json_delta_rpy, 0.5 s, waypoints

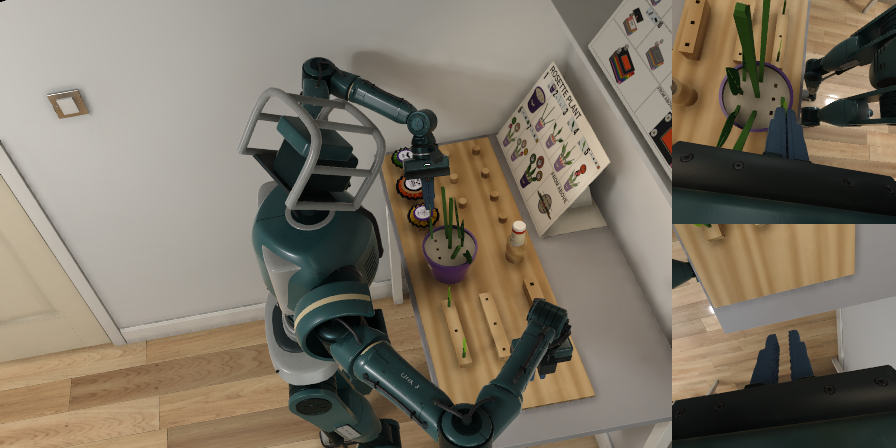R 430 -282 220, 0 0 -100, 100 -1 0, 13. L 323 222 226, -6 -59 -80, -100 8 1, 0. Base. Camera 49 -960 1609, 2 65 -76, 98 -15 -10

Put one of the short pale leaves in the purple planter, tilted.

{"right": {"position": {"x": 0.3, "y": -0.1, "z": -0.2}}, "left": {"position": {"x": 18.0, "y": 48.4, "z": -34.8}, "rotation": {"roll": -8.7, "pitch": -0.1, "yaw": 1.8}}, "base": {"forward": 0.2, "left": 0.2, "turn_left": 0.0}}
